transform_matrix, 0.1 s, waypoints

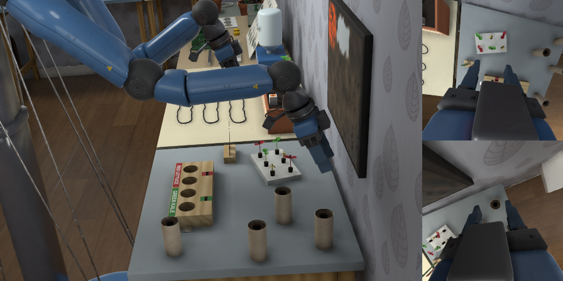R 758 -317 249, 40 -8 -91, -21 -98 0, 55. L 577 80 309, 38 0 -93, 0 -100 0, 55. Base. Camera 561 -1430 880, -5 89 -45, 100 1 -9
right matrix: 0.892 -0.208 0.401 0.758 -0.190 -0.978 -0.084 -0.317 0.410 -0.001 -0.912 0.249; gripper: 0.055
left matrix: 0.927 0.001 0.376 0.577 0.000 -1.000 0.003 0.080 0.376 -0.002 -0.927 0.309; gripper: 0.055
base: 0.000 0.000 0.000

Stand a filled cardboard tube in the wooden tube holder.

right matrix: 0.897 -0.205 0.393 0.759 -0.189 -0.979 -0.080 -0.317 0.401 -0.002 -0.916 0.238
left matrix: 0.927 0.001 0.376 0.577 0.000 -1.000 0.003 0.079 0.376 -0.002 -0.927 0.299
base: -0.001 0.000 0.000
